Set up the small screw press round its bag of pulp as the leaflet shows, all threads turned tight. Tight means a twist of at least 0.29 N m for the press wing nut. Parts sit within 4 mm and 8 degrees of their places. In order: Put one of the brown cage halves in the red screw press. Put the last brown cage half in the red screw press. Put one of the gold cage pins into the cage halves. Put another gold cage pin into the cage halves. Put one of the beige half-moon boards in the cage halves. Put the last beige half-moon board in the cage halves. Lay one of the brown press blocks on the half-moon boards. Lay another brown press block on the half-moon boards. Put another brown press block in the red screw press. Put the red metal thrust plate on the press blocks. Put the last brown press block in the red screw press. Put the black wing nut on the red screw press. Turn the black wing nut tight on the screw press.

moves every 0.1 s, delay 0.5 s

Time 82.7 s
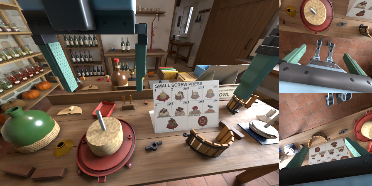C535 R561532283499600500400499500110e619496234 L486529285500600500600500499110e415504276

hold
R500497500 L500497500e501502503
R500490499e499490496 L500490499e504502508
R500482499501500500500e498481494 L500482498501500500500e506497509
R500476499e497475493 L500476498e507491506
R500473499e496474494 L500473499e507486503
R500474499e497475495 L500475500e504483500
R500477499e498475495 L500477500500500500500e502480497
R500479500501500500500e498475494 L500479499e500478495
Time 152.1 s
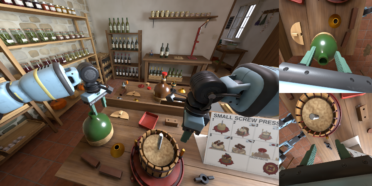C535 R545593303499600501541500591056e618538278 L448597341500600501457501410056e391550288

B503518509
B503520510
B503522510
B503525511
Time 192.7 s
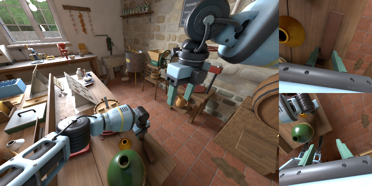C535 R534558311499600500592501540062e604523283 L504660341500600500582500558053e444583298

L500478501
L500473500e492483505
L500471500500500499500e492482505
L499476500
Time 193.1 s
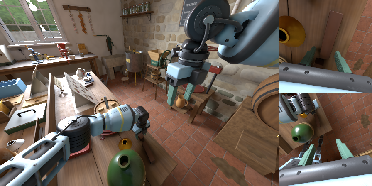C535 R534558311499600500592501540062e604523283 L504659341500600500582500558056e443582298

L500483500
L501491500
L500496500
L500499500
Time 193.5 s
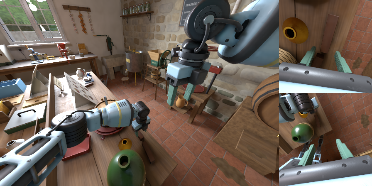C535 R534558311499600500592501540062e604523283 L504648341500600500582500558056e440576300

hold
hold
L500506500
L500513500
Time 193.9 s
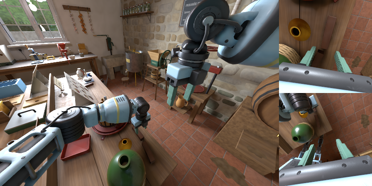C535 R534558311499600500592501540062e604523283 L504643341501600500582499558056e439574300

L499522500
L499528500500501501500
L500529499
L500525500
L500518500
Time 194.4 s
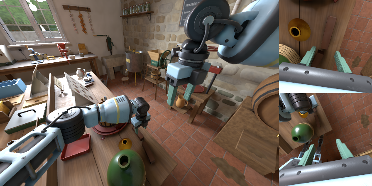C535 R534558311499600500592501540062e604523283 L504646342501600500581500558056e440575300

L500510500
L500504500
hold
hold
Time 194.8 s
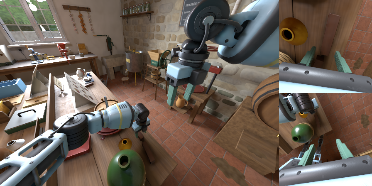C535 R534558311499600500592501540062e604523283 L503657341500600500582500557056e443582298

L499500500500500500460
L499500500500500500460
L500500500500500500460
L500500500500500500460
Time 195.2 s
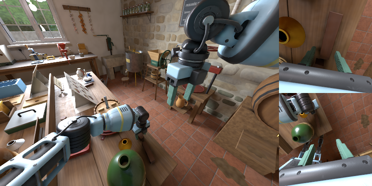C535 R534558311499600500592501540062e604523283 L503660341500600500582500557056e444584297

hold
L500500500
hold
hold
L500500500500500500527
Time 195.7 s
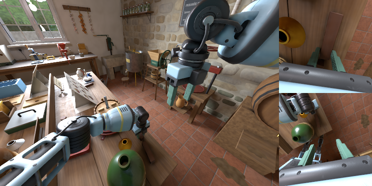C535 R534558311499600500592501540062e604523283 L503660341500600500582500557030e444584298

hold
hold
hold
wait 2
L500498500
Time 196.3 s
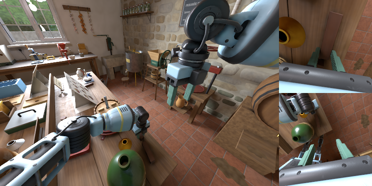C535 R534558311499600500592501540062e604523283 L503660341500600500582500557047e443584297

L500493500e498493503
L500486500
L500478500
L501472500
L501471500
L500476500
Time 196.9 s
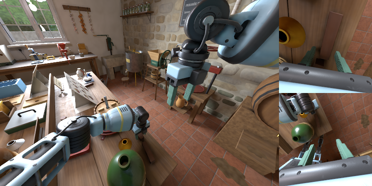C535 R534558311499600500592501540062e604523283 L503659341500600500582500557056e443582298

L500483500499500499500
L500491500
L500497500
hold
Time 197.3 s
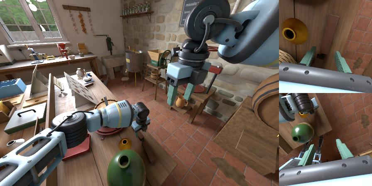C535 R534558311499600500592501540062e604523283 L503649341500600500582500557056e440577300

hold
L500505500
L500512500
L500522499e504508498
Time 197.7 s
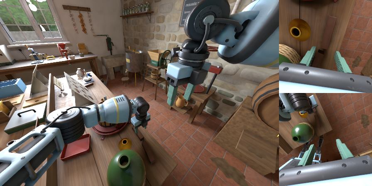C535 R534558311499600500592501540062e604523283 L503643341501600499582500557056e439574300

L500528499501500501500
L499529499
L499526500
L499518501
L500510500
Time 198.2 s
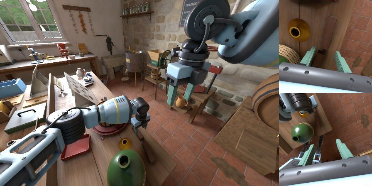C535 R534558311499600500592501540062e604523283 L503646341501600499582500557056e440577300

L501504500
hold
L500500500
L500500500500500500460
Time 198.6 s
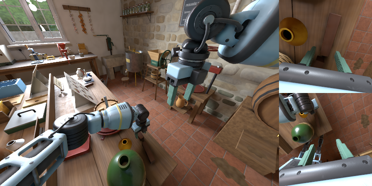C535 R534558311499600500592501540062e604523283 L503659341500600500582500557056e443582298

L500500500500500500460
L500500500500500500460
L500500500500500500465
hold
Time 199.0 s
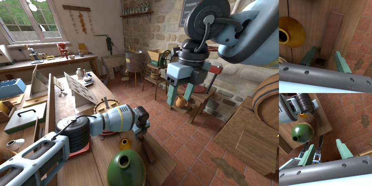C535 R534558311499600500592501540062e604523283 L503660341500600500582500557056e443583298

hold
hold
hold
L500500500500500500527
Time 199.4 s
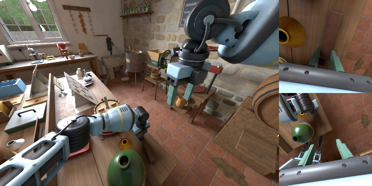C535 R534558311499600500592501540062e604523283 L503660341500600500582500557029e443583298

hold
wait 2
L500497500
L500493500
L499486500
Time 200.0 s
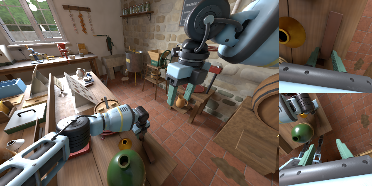C535 R534558311499600500592501540062e604523283 L503660341499600500582500557052e443583298

L499478500500501499500
L500473500
L500472500e494482505
L501476499
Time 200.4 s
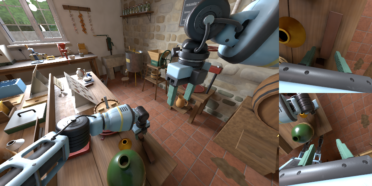C535 R534558311499600500592501540062e604523283 L503658341500600500582500557056e443582298

L500482500
L500491500
L500496500
hold
